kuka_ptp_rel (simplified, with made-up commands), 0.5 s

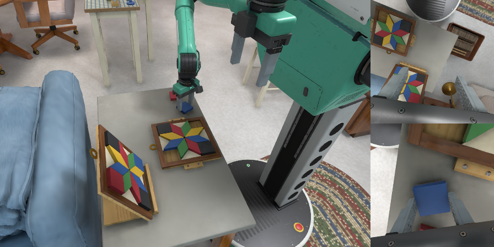R joints 57 77 -104 135 -132 66 -37, 310 -336 27, 0 -1 -100, 96 27 0, 53. L joints 117 33 -81 123 -59 95 -86, 391 78 464, 0 -1 -100, 0 100 -1, 79. Torso joints 657. Camera 712 411 724, -35 -63 -69, -90 44 5

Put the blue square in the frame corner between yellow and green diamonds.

R: PTP_REL {A1 1.34, A2 0.56, A3 1.56, A4 2.35, A5 2.25, A6 2.46, A7 1.59}
R: GRIP(48.5)
